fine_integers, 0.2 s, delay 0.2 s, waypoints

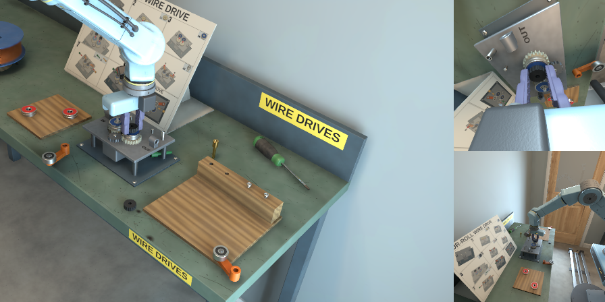R 638 40 90, -2 1 -100, -99 16 2, 24. Base. Camera -2 -619 707, 68 44 -59, 62 -77 14
63804,4031,8985,20259,-23915,-247,2406,0,0,0

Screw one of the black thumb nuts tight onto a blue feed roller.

63664,3537,8875,14945,-27424,-168,34,1,0,0
